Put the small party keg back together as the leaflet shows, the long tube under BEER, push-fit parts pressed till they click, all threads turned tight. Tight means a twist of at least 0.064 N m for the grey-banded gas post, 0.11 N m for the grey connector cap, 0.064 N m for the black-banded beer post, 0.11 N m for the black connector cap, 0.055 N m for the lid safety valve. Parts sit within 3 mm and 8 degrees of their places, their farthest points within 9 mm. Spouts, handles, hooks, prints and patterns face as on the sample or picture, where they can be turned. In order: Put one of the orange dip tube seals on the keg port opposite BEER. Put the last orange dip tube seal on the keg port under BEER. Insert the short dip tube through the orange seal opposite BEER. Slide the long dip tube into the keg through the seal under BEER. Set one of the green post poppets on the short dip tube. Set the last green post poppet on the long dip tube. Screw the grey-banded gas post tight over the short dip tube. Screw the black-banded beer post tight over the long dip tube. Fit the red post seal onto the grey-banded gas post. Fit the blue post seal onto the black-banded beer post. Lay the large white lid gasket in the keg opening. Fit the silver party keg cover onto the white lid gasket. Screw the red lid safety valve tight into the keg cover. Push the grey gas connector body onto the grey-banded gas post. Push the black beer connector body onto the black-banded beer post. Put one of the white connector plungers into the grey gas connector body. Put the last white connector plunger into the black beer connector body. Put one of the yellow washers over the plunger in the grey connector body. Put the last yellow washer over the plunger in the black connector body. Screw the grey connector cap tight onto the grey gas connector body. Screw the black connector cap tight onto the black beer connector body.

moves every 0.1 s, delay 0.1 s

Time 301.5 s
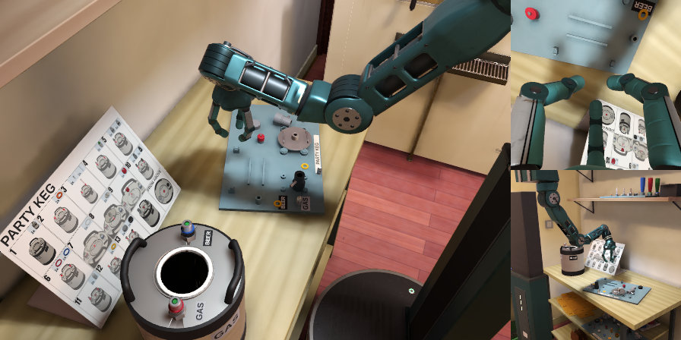C547 R490682455500600499458499409033t500475653i521512652m478513653e545632420

R534519538501527500500
R535519536500528500500
R537519534500528499500
R538518532500528499500
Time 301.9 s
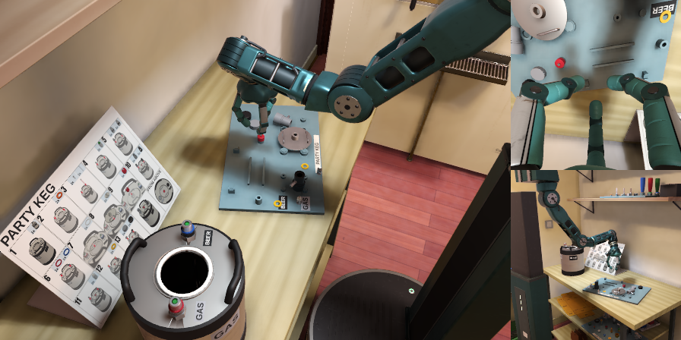C547 R503690471500600499426499432033t500475653i521512652m478513653e549632429

R539518530501528500500
R539518528501528500500
R538519524500526499500
R534520520500522499500
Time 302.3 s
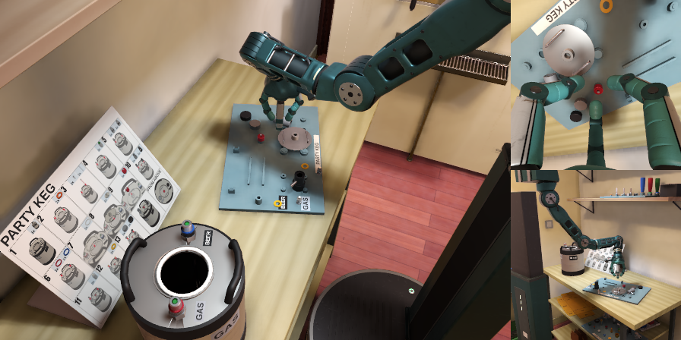C547 R519698483500600500406500466033t500475653i521512652m478513653e553631437

R523523513500515500500
R511524506500507500500
R503515502
hold
